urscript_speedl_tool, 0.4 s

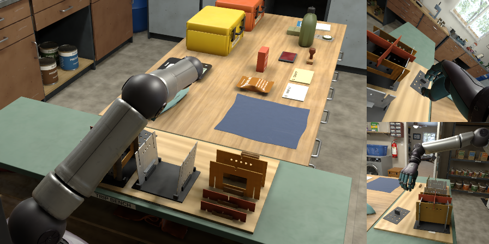R -98 741 1222, -12 99 6, -86 -13 49, 26, tips 15 27 124, 21 67 126, 4 68 125, -12 68 122, -28 70 109. Base. Camera 886, 1 53 85, 100 -2 0

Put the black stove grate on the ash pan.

speedl(in_tool([-0.064, 0.112, 0.150, 0.05, -0.01, 0.16]), a=5)
rq_move(186)
set_thumb([0.000, 0.000, 0.000])
set_index([0.000, 0.000, 0.000])
set_middle([0.000, 0.000, 0.000])
set_ring([0.000, 0.000, 0.000])
set_little([0.000, 0.000, 0.000])
set_base([0.000, 0.000, 0.000])
